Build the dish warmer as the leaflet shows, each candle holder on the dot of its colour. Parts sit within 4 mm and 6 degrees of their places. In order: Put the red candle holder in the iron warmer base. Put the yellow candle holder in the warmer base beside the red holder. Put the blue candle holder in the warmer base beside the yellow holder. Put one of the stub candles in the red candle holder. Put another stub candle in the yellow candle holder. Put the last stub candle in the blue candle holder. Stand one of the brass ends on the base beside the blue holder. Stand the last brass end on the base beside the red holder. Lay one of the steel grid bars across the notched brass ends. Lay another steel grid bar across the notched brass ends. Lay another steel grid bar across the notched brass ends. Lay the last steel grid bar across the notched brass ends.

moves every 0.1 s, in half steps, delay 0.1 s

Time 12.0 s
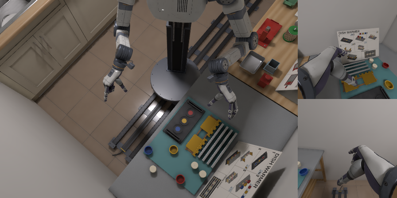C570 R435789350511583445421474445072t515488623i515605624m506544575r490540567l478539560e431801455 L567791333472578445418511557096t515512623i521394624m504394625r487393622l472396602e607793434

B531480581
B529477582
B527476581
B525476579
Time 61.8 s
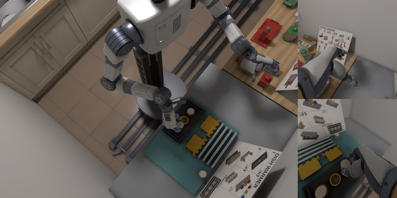C570 R515824328543590499489505401020t515522624i515569625m507545562r490542556l478542551e423800387 L621791375519579441402511483096t515512623i521394624m504394625r487393622l472396602e580793474

R526546538494490503500
R510542515
R502522504500498500500
hold
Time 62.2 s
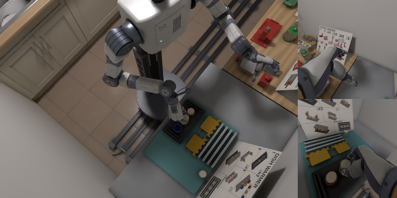C570 R521832336541591498496500400020t515522624i515569625m507545562r490542556l478542551e424801391 L621791375519578441402511483096t515512623i521394624m504394625r487393622l472396602e580793474

hold
hold
hold
R498506499
R497512498500498500500
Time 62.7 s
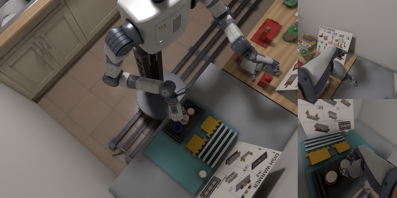C570 R521833336541591498496500400020t515522624i515569625m507545562r490542556l478542551e423801391 L621791375519578441402511483096t515512623i521394624m504394625r487393622l472396602e580793474

R498514499
R500510500t503517496r500501500
R504508500499500497500
R507506500499500495500
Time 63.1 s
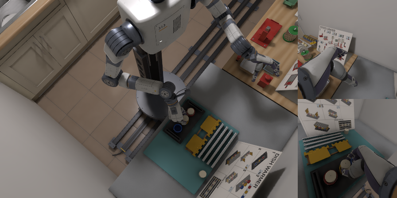C570 R520835336542591499497500400020t516522624i515569625m507545562r490542556l478542551e423800391 L621791375519578441402511483096t515512623i521394624m504394625r487393622l472396602e580793474

R500510500499500486500
R490514501500502477500
R486518501500502477500
R488520500499500481500
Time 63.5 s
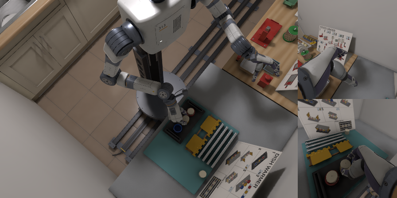C570 R520837336552585498496500400020t517522624i515569625m507545562r490543556l478542551e418798394 L621791375519578441402511483096t515512623i521394624m504394625r487393622l472396602e580793474

R494516499499500486500
R497514501500500493500
R499510502
hold
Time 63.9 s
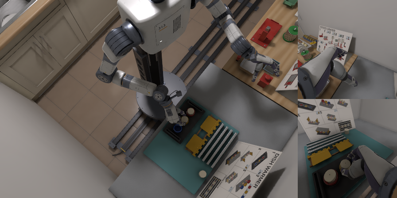C570 R519841336559580498497500400020t517522624i515569625m507545562r490543556l478542551e415797396 L621791375519578441402511483096t515512623i521394624m504394625r487393622l472396602e580793474

hold
hold
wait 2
R503500499
hold
